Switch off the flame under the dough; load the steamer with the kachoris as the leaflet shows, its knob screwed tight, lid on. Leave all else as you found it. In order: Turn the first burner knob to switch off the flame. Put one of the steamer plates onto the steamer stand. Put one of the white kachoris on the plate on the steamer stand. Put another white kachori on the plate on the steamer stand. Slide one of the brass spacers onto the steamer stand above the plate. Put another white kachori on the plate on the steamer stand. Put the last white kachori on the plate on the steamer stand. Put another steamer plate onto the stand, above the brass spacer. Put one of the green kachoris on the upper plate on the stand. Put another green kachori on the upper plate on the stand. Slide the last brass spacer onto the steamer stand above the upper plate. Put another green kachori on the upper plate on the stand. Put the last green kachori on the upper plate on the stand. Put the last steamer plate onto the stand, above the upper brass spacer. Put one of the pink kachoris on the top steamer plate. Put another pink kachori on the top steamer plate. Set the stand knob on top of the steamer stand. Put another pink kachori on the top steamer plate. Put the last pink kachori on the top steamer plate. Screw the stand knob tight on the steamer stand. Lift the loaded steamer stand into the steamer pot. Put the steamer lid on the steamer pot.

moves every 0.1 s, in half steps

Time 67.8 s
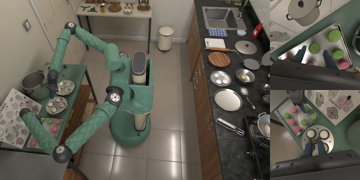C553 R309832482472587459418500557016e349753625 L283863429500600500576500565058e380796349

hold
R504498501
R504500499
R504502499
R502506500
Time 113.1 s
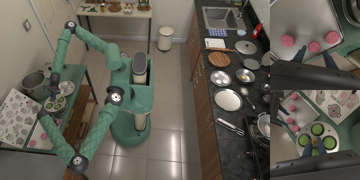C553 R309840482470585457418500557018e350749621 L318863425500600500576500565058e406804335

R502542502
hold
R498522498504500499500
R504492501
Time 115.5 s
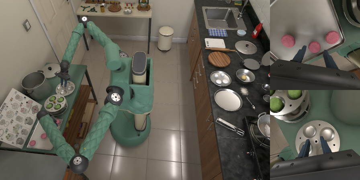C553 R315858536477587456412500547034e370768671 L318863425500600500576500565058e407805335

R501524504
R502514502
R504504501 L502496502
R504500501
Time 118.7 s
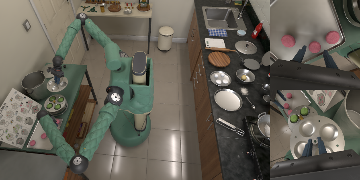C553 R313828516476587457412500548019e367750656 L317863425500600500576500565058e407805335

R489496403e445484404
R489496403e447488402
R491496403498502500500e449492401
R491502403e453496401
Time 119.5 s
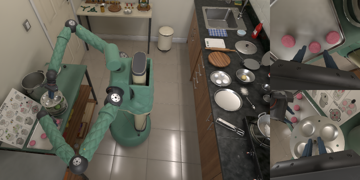C553 R309832481476587457413500549019e352746623 L317863425500600500576500565058e406805335

R504510503
hold
hold
hold
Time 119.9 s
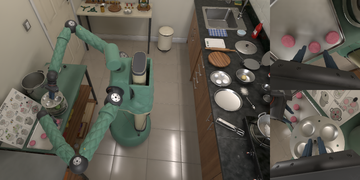C553 R309833481476587456413500549019e352747622 L318863425500600500576500565058e407805335

hold
hold
R501498504
R503500505
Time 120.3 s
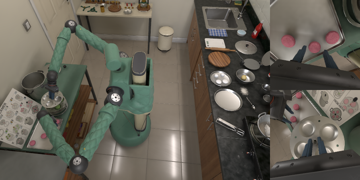C553 R309834482476587456413500549019e352747623 L318863425500600500576500565058e406805335

R503502505
R502504502
R502504502
R502502502
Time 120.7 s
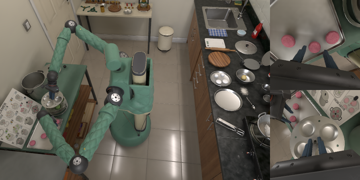C553 R309835482476586456413500549019e351747623 L318863425500600500576500565058e406805335

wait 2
R504502501
hold
R506500501
R508500503
R505500505
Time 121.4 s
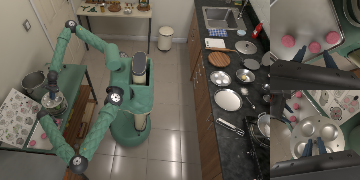C553 R309835482476587456413500549019e352747623 L317863425500600500576500565058e406805335

R501498506
R497496506
R495496503
hold
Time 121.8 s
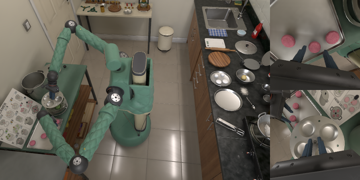C553 R309835482476587456413501548019e351748623 L318863425500600500576500565058e406805335

R498496500
R501496496
R503496496
R505496497
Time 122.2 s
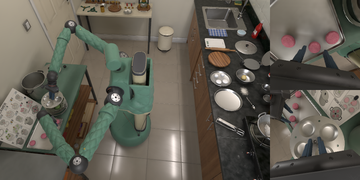C553 R309835482476587457413500549019e351747622 L317863425500600500576500565058e406805335

R506498499
R506498503
R503498505
hold
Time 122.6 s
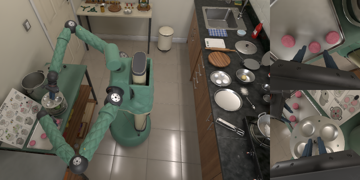C553 R309835482476587456413500549019e351747623 L318863425500600500576500565058e406805335

hold
R502506502 L500512500498500500497
R502516502 L498526500498500500496
R502520500e488510486 L500526502
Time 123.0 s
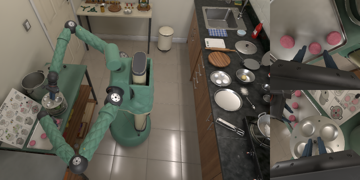C553 R309838482476587456413500549019e351748622 L317866424500600499576500565054e406805335

R502516500 L502518502500500500497
R504510503 L502508500
R504506503500500502515 L502504500500500500497
hold
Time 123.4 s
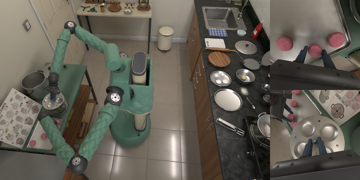C553 R309841482475587456413500549019e350748621 L317869424500600500576500565048e406806335

R502498502500500500500 L502498502500500500497
hold
hold
R504496501
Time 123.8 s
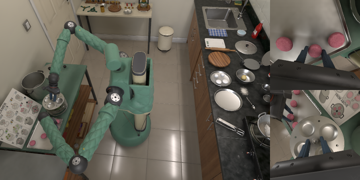C553 R309841482475587456413500549034e350748621 L317870424500600500576500565045e405806335

L502498502500500502497
L502496502500500502496
hold
hold
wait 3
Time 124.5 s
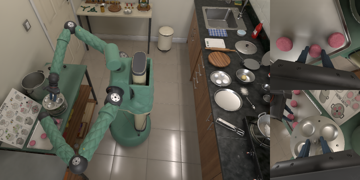C553 R309841482476587456413500549034e350748621 L317870425500600500576501565042e406806335

hold
R512462526500498500500 L504452501e495486503
R520430552502494500500 L504408501e497476504
R515438580504484499500 L503386505e495476503
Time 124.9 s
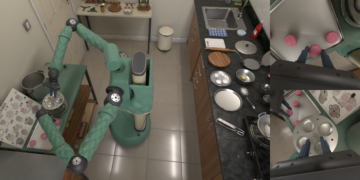C553 R311832489477587456411499545034e354746628 L317857424499600500576501565042e406803335

R505472592509474497500 L503392505e491476507
R494494598511468498500 L500400514e482472509
R492502598512466498500 L503410529e473468514
R494502598512466498500 L511440558e458464522
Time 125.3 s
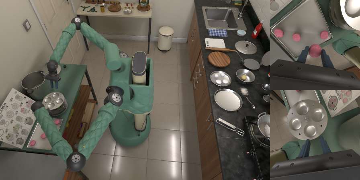C553 R310831510488591460403498523034e358756648 L318837429499600500576501565042e404797337

R496500599512464498500 L518472588e440460533
R494500602512464498500 L519490604e428456541
R494502600512466498500 L519496606e428460543
R494506600512466498500 L519498606e425462549
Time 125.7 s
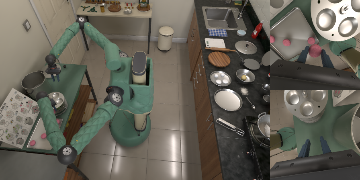C553 R308832532500594466400498497034e364765662 L321835451500600499576501565042e391788344

R494510596512466500503 L520498603e425466553
R492516598512464504500 L519496604e424460559
R490518598511466506504 L518496604e423460564
R490522600511466506500 L515498608e419462572
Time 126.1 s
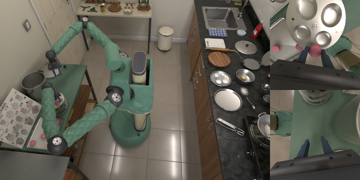C553 R306836553505597475404497471039e370771673 L325835474500600499576501565042e376779356

R492522598511466506500 L505498604e421466576
R492524598511466508500 L486498601e420472582
R491524596511466508505 L465498590e424480583
R491524596511466506500 L445500562e441492565
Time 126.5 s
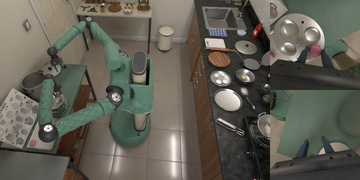C553 R303842574505599484415496447044e377777682 L319836494500600499576501565042e360772373

R491522596511466506500 L434504532e456504546
R491520596511466508500 L454512511e472514524
R489520593511466508504 L484514501e484514510
R491522596511466506500 Le491510505
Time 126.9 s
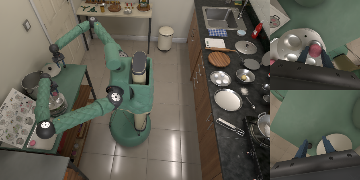C553 R300847595503600492432496426048e385782690 L311839497500600499576500565042e354772379

R491524594511466506500 L503500496
R490532584511470508500
R491540567509476506500
R493542541506484503500
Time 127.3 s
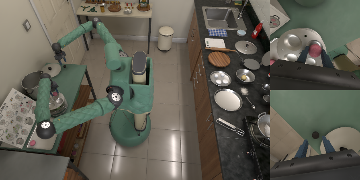C553 R298855613500600499449499414048e392788696 L311839497500600499576501565042e354773379

R497536516e494510499
R502524500e489506494
R503512496
hold
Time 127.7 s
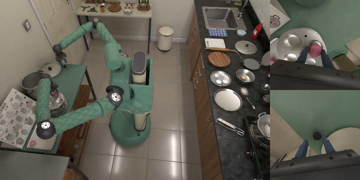C553 R298860613500600499450499413048e392789697 L311839497500600499576501565042e354773378

hold
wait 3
R501496496 L503500496
hold
R503496496 L503498496
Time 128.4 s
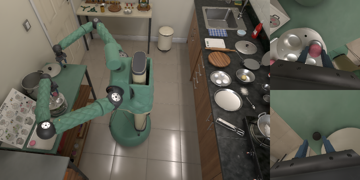C553 R298860613500600499450499413048e392790697 L311839497500600499576501565042e354773378

hold
hold
L500506498
L498516498
L499514496
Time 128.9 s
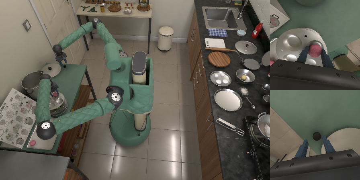C553 R298860613500600499450499413048e392789697 L311841496500600499576501565042e354774378

L501508496500500500516
hold
hold
hold
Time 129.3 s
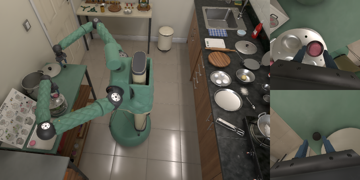C553 R298860613500600499450499413048e392789697 L311842496500600499576501565058e354775378

hold
hold
L527470506e501484504
L554448507e510474500
L569458475e531490469
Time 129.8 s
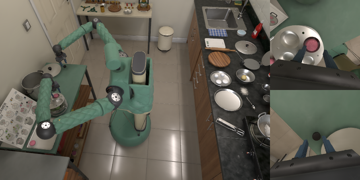C553 R298860613500600499450499413048e392789697 L316837497500600499576501565058e356771378

L569484434e553516438
L548496404502500498500e568534420
L522498392e572540420
L498500388e571544426
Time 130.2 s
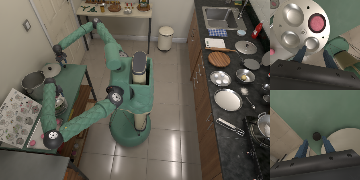C553 R298860613500600499450499413048e392789697 L327835479500600500576500565058e371776361

L483500390e565544438
L476498389e564544444
L473498392e559542451
L476510399e551542462
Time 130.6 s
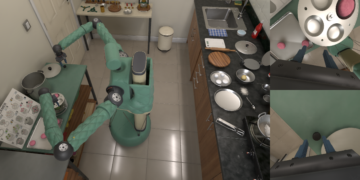C553 R298860613500600499450499413048e392789697 L322835455500600501576499565058e387786347

L479526416e539540470
L488544449e519530485
L495560479
L500564498
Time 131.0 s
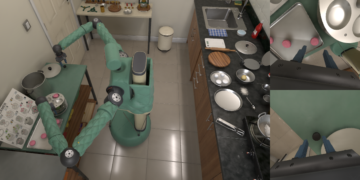C553 R298860613500600500450500413048e392789697 L319845443500600501576499565058e394793342

L502566500
L502562500
L502558500
L502544502e485506508
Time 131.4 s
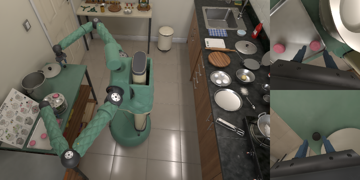C553 R298860613500600500450500413048e392789697 L318859443500600500576500565058e394798341

L504524503
L502508500
L502500500
hold
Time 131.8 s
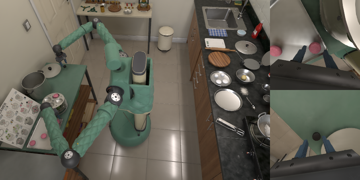C553 R298860613500600500450500413048e392789697 L319863443500600500576500565058e393799341

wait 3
L502496502
hold
L502496502
hold
hold
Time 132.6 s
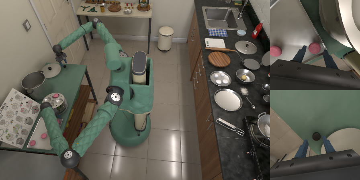C553 R298860613500600500450500413048e392789697 L319863443500600500576500565058e393798341

L502512498500500500497
L503528496500500500496
L504528499
L502518500500500500497
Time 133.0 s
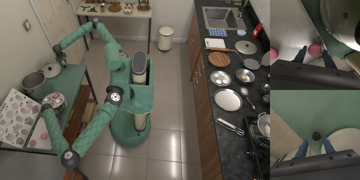C553 R298860613500600500450500413048e392789697 L319868443500600500576500565051e393800341

L502510500
L502504500500500502497
hold
L502498500500500500497
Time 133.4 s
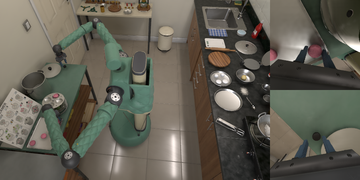C553 R298860613500600500450500413048e392789697 L319870443500600500576500565046e393801341

hold
hold
hold
L502498500500500500497
L502498500500500500496
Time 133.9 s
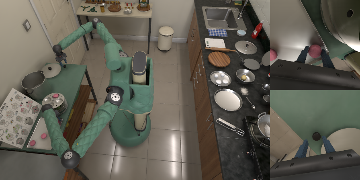C553 R298860613500600500450500413048e392789697 L319870443500600500576500565043e393801341

hold
hold
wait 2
L502450500
L502404502e497470506
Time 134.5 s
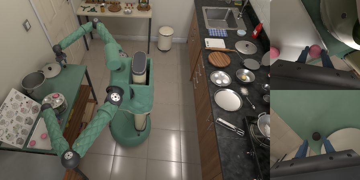C553 R298860613500600500450500413048e392789697 L319863442500600500576500565041e393800341

L502380502e499460506
L501382504e490464513
L494396521e472460522
L485412542e452454535
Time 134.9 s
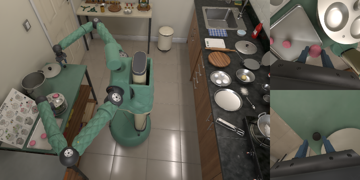C553 R298860613500600500450500413048e392789697 L318842444500600500576500565041e393792343

L472446570e427452551
L463478591e410450566
L462500595
L468506584
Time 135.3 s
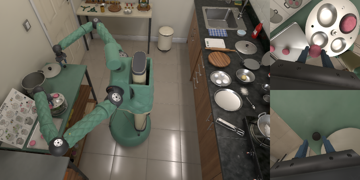C553 R298860613500600499450500413048e392789697 L310836464500600500576500565041e377782354

L481512554
L494514521
L499508504
hold
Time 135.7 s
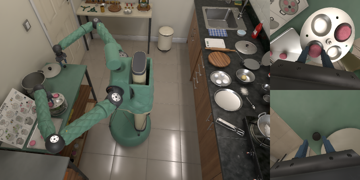C553 R298860613500600500450499413048e392789697 L308839469500600500576500565041e371781359

hold
L502498500
hold
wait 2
L503498496
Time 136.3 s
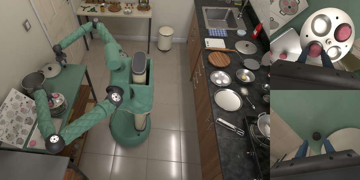C553 R298860613500600499450499413048e392789697 L308839469500600500576500565041e371781359

hold
hold
hold
L502504500
L500512500
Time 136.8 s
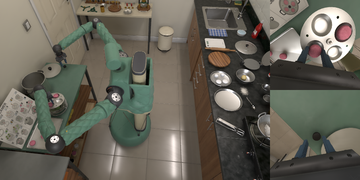C553 R298860613500600499450499413048e392789697 L308839469500600500576500565041e371781359

L500512500
L502508498500500500516
hold
hold
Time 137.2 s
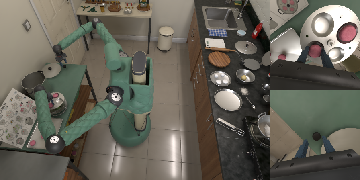C553 R298860613500600499450500413048e392789697 L307842469500600500576500565048e371783359

L502496500
hold
hold
R499510492 L498470473
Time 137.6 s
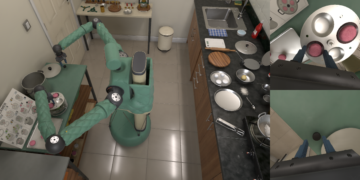C553 R298860613500600499450499413048e392789697 L307842469500600500576500565057e371783359

R498520486 L493448444e530494480
R500524488 L489460419e542506468
R503522496 L487484403e545524463
R502522500 L485496394e547532461
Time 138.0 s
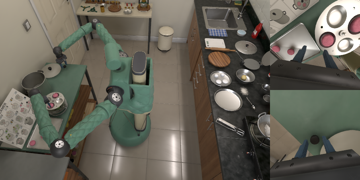C553 R298865611500600499450499413048e390791696 L305835456500600500576500565057e381784351

R502518500 L482498396e544528467
R502512500 L484498398e541528470
R502506500500500500460 L486496398e541528472
R502502502500500500460 L485496394e541526474
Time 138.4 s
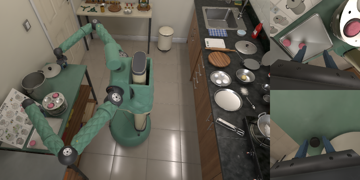C553 R298869611500600500450500413048e389792696 L302835432500600501576499565057e393791343

R502498502500500502460 L486500400
R502498502500500502469 L487518417
R502498500 L492540440
L497552469
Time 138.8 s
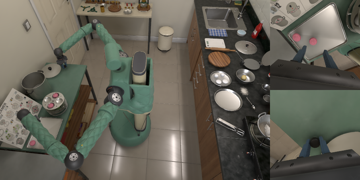C553 R298869611499600500450499413030e390792696 L298840411500600501576499565057e401797338

L499558492
L502562502e491506503
L502562502
L502556500
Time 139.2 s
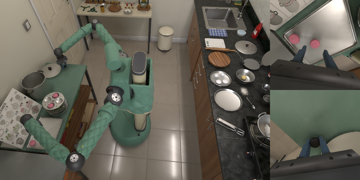C553 R298869611499600500450499413030e390793696 L298852410500600500576500565057e402800337

L504554503
L502538502
L502522502
L502506502
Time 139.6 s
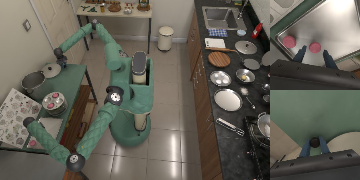C553 R298869611499600500450499413030e390792696 L298863410500600500576500565057e402803337

hold
hold
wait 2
R501498504 L502496502
hold
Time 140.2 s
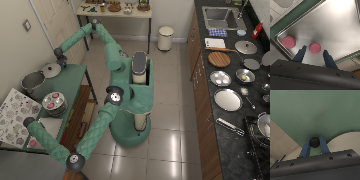C553 R298869611499600500450499413030e390793696 L298863410500600500576500565057e402803337

hold
L502496502
hold
L502498502
R502498502 L504512501
L507526497498500500497
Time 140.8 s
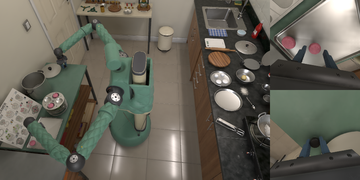C553 R298869611499600500450499413030e390793696 L298864410500600500576500565057e402803337

L505526497
L502516500500500500497
L502510502
L502504500500500502497
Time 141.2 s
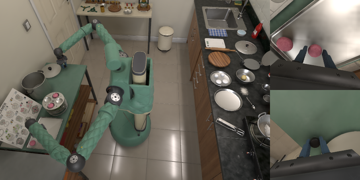C553 R298869611499600500450499413030e390793696 L298869410500600500576500565051e402805337

L502500500
L502498502500500500497
L502496502
hold
